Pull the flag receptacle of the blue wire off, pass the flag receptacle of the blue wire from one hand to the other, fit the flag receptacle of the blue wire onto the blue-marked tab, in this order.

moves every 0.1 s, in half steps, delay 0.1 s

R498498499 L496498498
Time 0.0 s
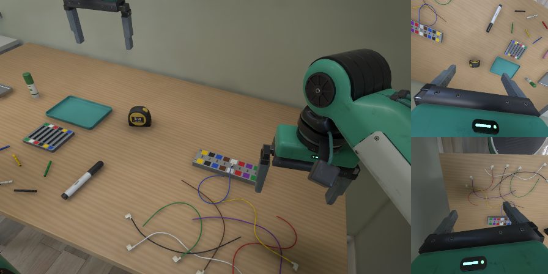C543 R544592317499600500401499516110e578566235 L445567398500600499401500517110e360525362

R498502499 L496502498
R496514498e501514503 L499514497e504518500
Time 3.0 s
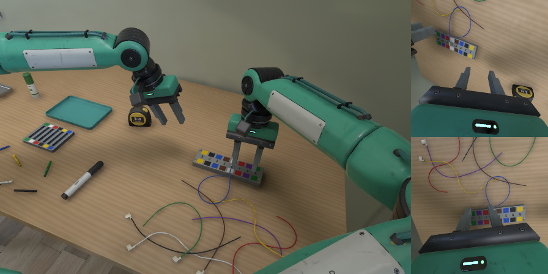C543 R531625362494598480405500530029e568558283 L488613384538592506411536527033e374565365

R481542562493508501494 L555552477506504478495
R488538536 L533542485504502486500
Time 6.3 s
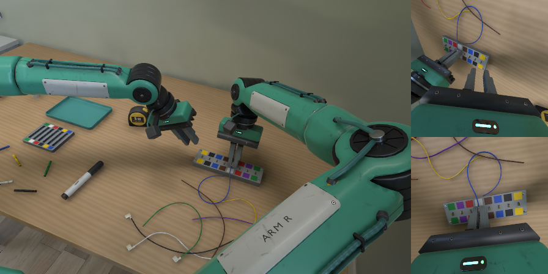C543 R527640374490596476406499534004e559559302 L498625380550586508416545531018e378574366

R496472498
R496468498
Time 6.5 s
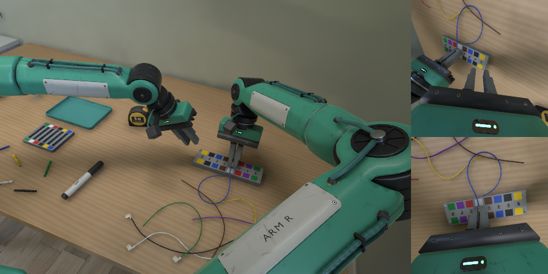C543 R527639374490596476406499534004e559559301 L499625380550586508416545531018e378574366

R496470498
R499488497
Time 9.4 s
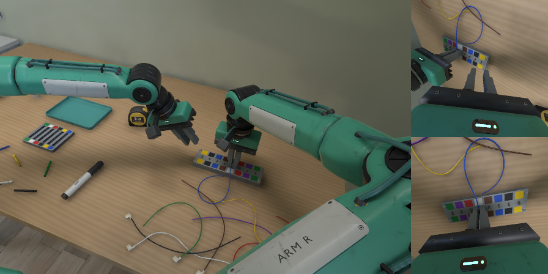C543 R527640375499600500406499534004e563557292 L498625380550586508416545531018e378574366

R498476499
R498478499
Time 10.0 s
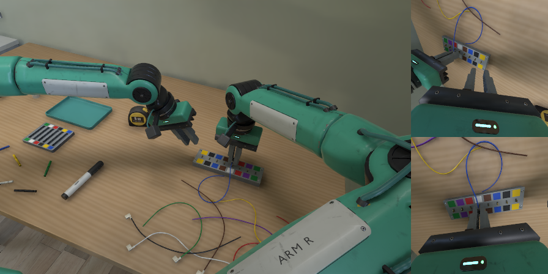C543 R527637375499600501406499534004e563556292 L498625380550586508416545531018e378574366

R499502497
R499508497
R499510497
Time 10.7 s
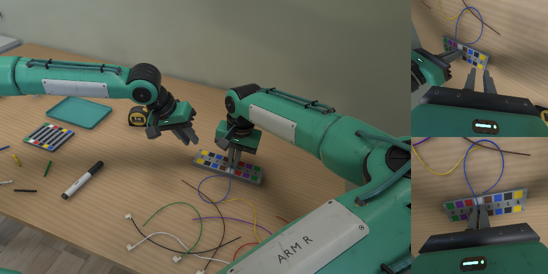C543 R527639375499600501406499534004e563557292 L498625380550586508416545531018e378574366

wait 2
R498502499
R498500499500500500510
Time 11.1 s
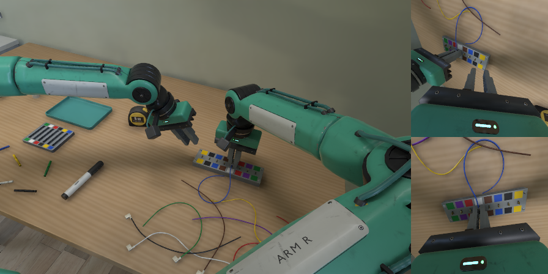C543 R527640375499600501406499534004e563557292 L498625380550586508416545531018e378574366

R498498499500500500508
hold
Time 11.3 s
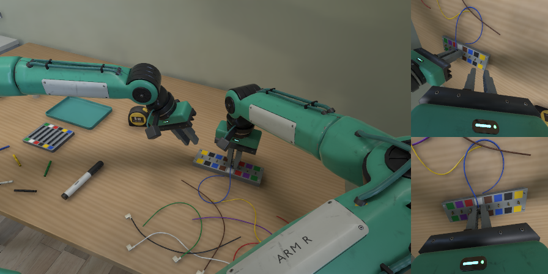C543 R527640375499600501406499534014e563557292 L498625380550586508416545531018e378574366

hold
R499496497498500499500
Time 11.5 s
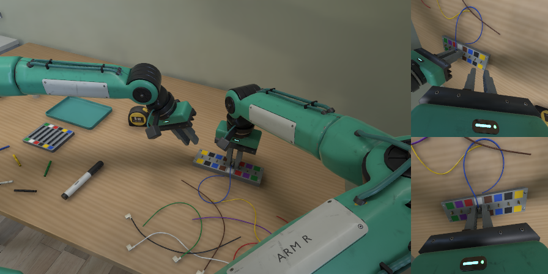C543 R527640375499600500406499534012e563557292 L498625380550586508416545531018e378574366

R500496500488500503500
R500498500476500509500
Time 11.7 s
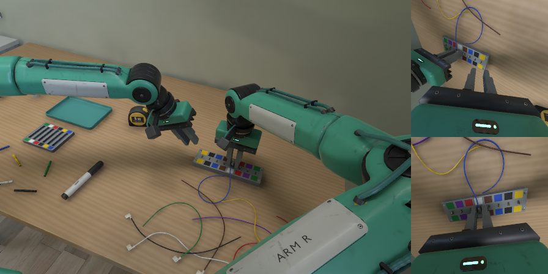C543 R527640375499600499406500534012e563557292 L498625380550586508416545531018e378574366

R499498502471500511500
R499496502469500510500
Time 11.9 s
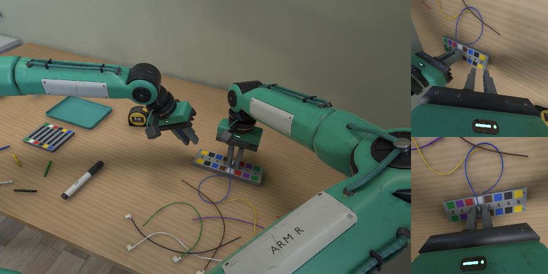C543 R528640375495599489406499534012e561557296 L498625380550586508416545531018e378574366

R499494502471500511500
R499494502471500511500
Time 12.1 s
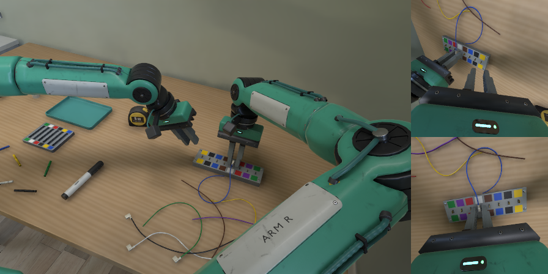C543 R528639376491597477406500534012e559558301 L498625380550586508416545531018e378574366

R499494502471500511500
R499494502471500511500
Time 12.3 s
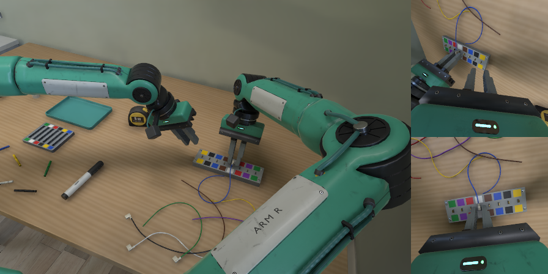C543 R528639376487594467406499534012e556559305 L498625380550586508416545531018e378574366

R500496500477500507500
R498496499485500504500
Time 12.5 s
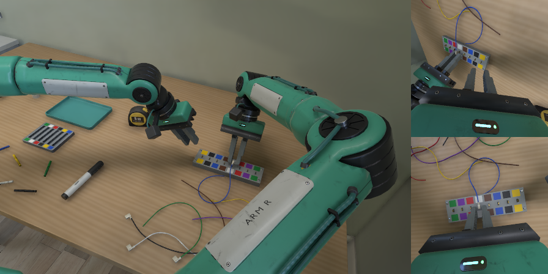C543 R528639376484589457406499534012e553561310 L498625380550586508416545531018e378574366

hold
hold
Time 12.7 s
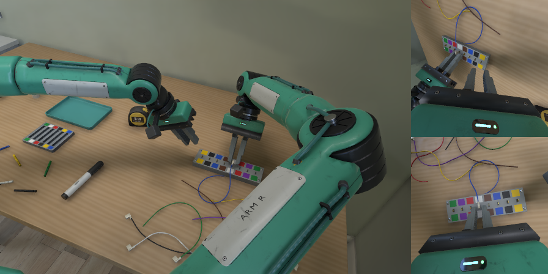C543 R528638376482587453406500534012e552563313 L498625380550586508416545531018e378574366

R499498497500500500500
R499498497500500500488
R498498499
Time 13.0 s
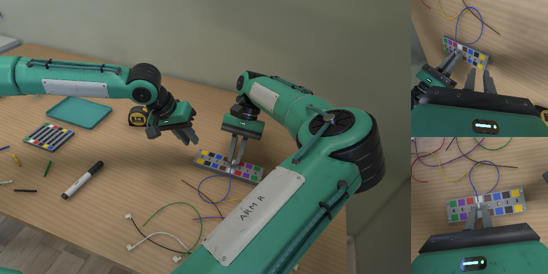C543 R528638376482587453406499534012e551563313 L498625380550586508416545531018e378574366

hold
hold
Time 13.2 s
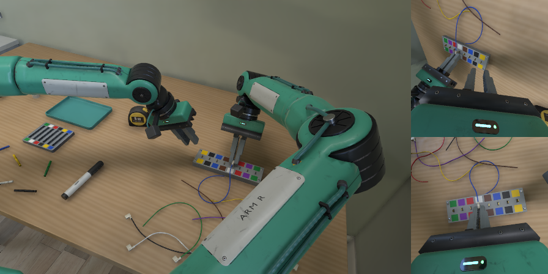C543 R528638376482587453406499534004e551563313 L498625380550586508416545531018e378574366

hold
hold
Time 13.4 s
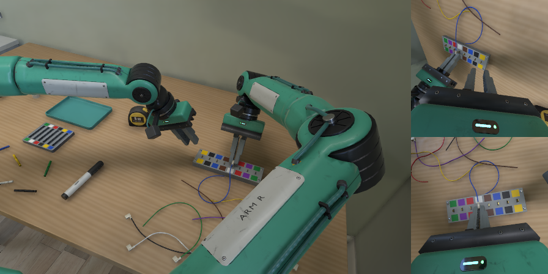C543 R528638376482587453406499534004e551563313 L498625380550586508416545531018e378574366

R498490499 L515498487
R496480498 L533500476
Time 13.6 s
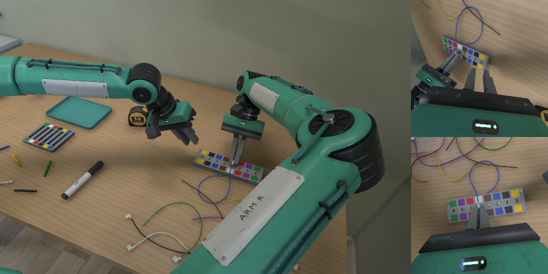C543 R528638376482587453406499535004e551563313 L498625380550586508416545531018e378574366

R487472500 L545502468
R472470505 L545504468
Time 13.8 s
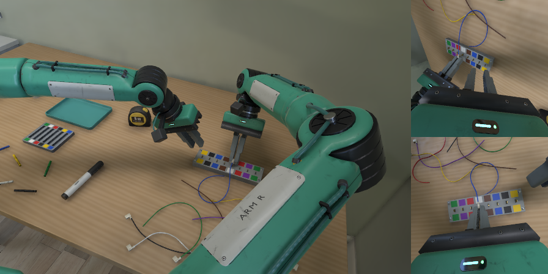C543 R527636376482587453406499535004e551562313 L503625377550586508416545531018e382574365

R456480509 L541508473500502500500
R449490510 L536512479e542508486
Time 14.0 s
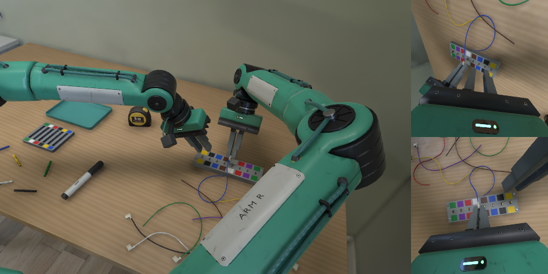C543 R524633377482587454406499535004e550561313 L508626374550587508416545531018e387575364

R460496506 L524512487
R474496504 L514510493
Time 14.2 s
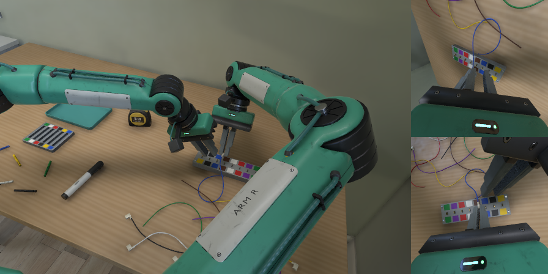C543 R519633378483587453406500534004e548560315 L512628372549587507416545531018e391576362

R486498502 L503506497
hold
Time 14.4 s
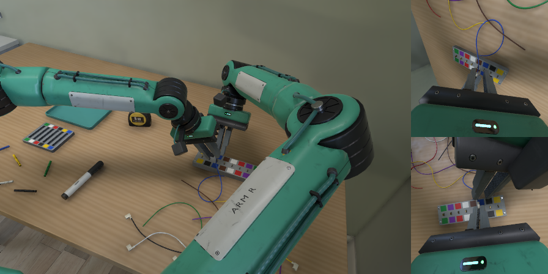C543 R517633379482587453406500534004e547559316 L513629371549587507416545531018e393576362

R496498498
L498498499
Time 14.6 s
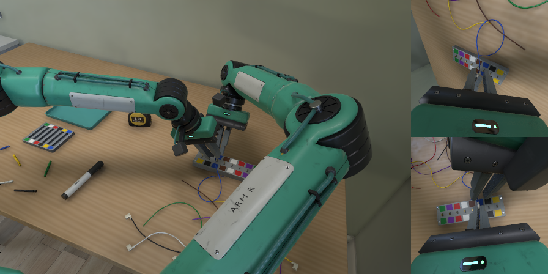C543 R516633379482587453406499534004e547559317 L513629372550587507416545531018e393576362

hold
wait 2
L503504499
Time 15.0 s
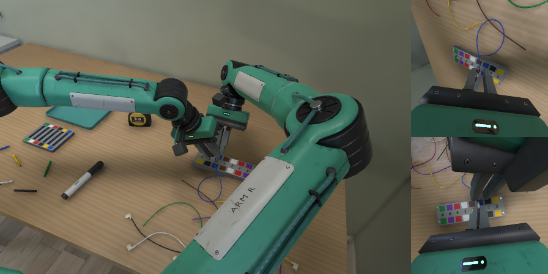C543 R516633379482587453406499534004e547559316 L514629372550587507416545531018e393576362

L506510501
L508512502
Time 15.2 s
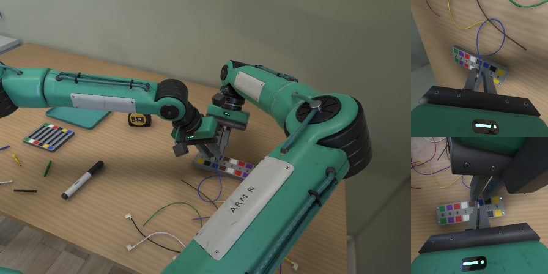C543 R516633379482587453406499534004e547559316 L514630372550587507416545531018e394577362

L506510501
L503506499
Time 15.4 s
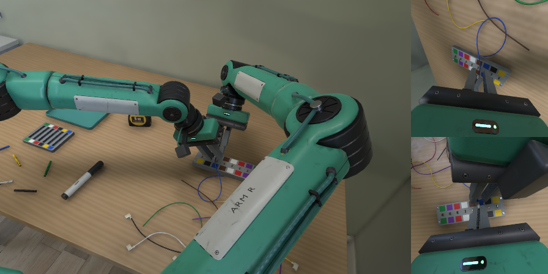C543 R516633379482587453406499534004e547559316 L515631372549587507416545531018e395578361

L500502500
L500500500
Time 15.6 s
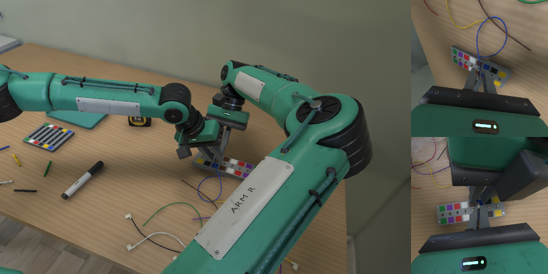C543 R516633379482587453406499534004e547559316 L516632372549587507416545531018e395579361

hold
hold
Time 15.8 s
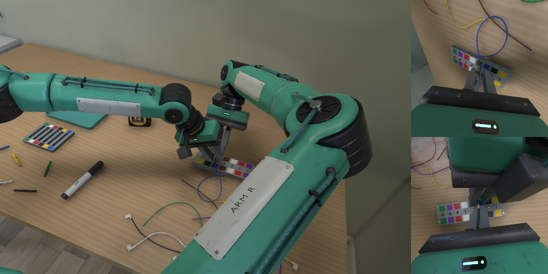C543 R516633379482587453406499534004e547559316 L516633373550587507416545531018e396579361

L496498498500500500482
hold
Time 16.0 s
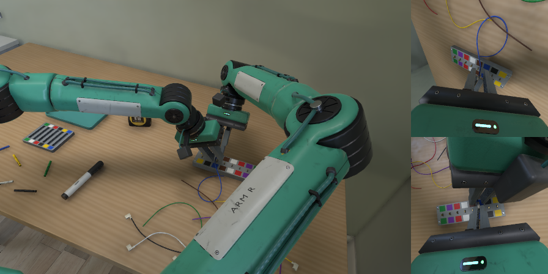C543 R516633379482587453406499534004e547559316 L516633373550587507416545531018e396579361

hold
hold
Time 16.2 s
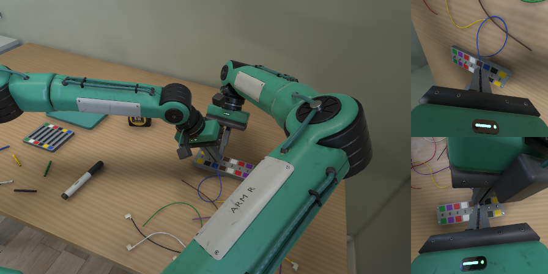C543 R516633379482587453406499534004e547559316 L516633373549587507416545531003e396579361

hold
hold
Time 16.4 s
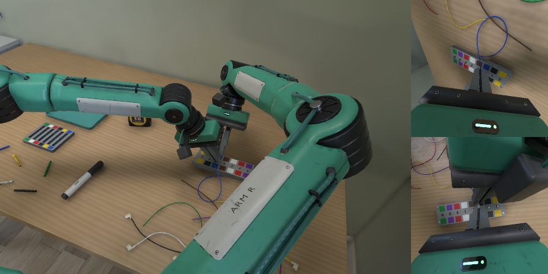C543 R516633379482587453406499535004e547559317 L516633373549587507416545531003e396579361

R499498497500500500514
hold
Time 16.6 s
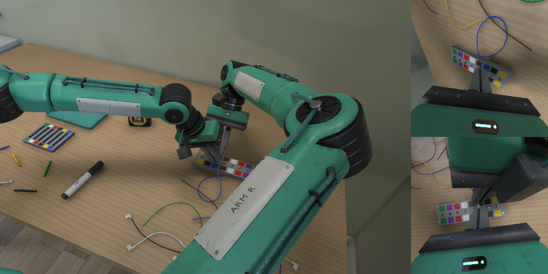C543 R516633379482587453406499535005e547559317 L516633373549587507416545531003e396579361

hold
L499496497
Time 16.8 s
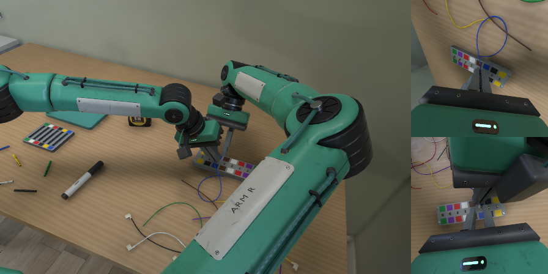C543 R517633379482587453406499535018e547559316 L516633373549587507416545531003e396579361

R503490503 L500498500
R509480513 L501500503
R524468515 L500508504
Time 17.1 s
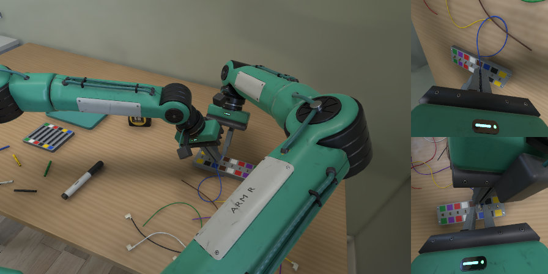C543 R517632379482587453406499535018e547559317 L516633373549587507416545531003e396579361

R541460508 L498516504
R555458495501500498517 L499516502
